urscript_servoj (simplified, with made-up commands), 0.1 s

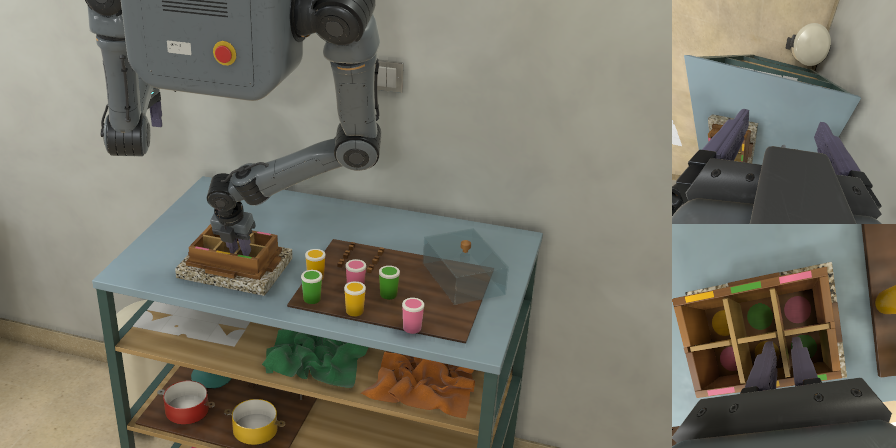R joints 20 5 -103 75 1 -71 -78, 200 77 79, 33 -1 -94, -1 -100 0, 24. L joints -2 3 22 105 14 -105 57, 386 417 277, 1 -1 -100, 100 3 1, 94. Torso joints 772. Base. Camera -1598 -791 1288, 82 28 -50, 32 -95 0
right: servoj([0.3459, 0.0839, -1.7893, 1.3122, 0.0166, -1.2329, -1.3621])
right: rq_move(190)
left: servoj([-0.0265, 0.0445, 0.3784, 1.8324, 0.2422, -1.8293, 0.9923])
left: rq_move(0)
set_torso([0.772])
set_base([0.000, 0.000, 0.0000])

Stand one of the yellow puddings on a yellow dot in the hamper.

right: servoj([0.3513, 0.0992, -1.7814, 1.3594, 0.0097, -1.2641, -1.3639])
